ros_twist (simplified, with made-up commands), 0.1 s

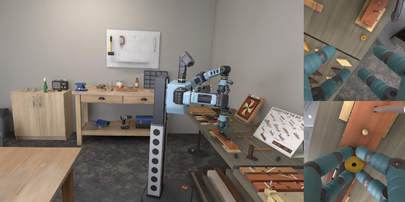R 405 77 79, 0 0 -100, 75 66 0, 2, tips 18 -9 131, 19 9 131, -19 9 131, -19 -9 131. L 394 251 347, 0 -1 -100, -69 -73 0, 48, tips 19 32 131, 19 -32 131, -19 -13 131, -19 12 131. Base. Camera 215 -1669 660, -23 95 -21, 97 24 4

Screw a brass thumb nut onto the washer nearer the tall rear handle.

right_twist: {linear: {x: 0.001, y: 0.007, z: -0.008}, angular: {x: -0.02, y: 0.00, z: -2.15}}
right_gripper: {position: 0.000}
right_thumb: {thumb_x: 0.000, thumb_y: -0.038, thumb_z: 0.001}
right_index: {index_x: 0.000, index_y: 0.000, index_z: 0.000}
right_middle: {middle_x: 0.000, middle_y: 0.000, middle_z: 0.000}
right_ring: {ring_x: 0.000, ring_y: 0.015, ring_z: 0.000}
left_twist: {linear: {x: 0.000, y: 0.000, z: 0.000}, angular: {x: 0.00, y: 0.00, z: 0.00}}
left_gripper: {position: 0.048}
left_thumb: {thumb_x: 0.000, thumb_y: 0.000, thumb_z: 0.000}
left_index: {index_x: 0.000, index_y: 0.000, index_z: 0.000}
left_middle: {middle_x: 0.000, middle_y: 0.000, middle_z: 0.000}
left_ring: {ring_x: 0.000, ring_y: 0.000, ring_z: 0.000}
cmd_vel: {linear: {x: 0.000, y: 0.000}, angular: {z: 0.00}}
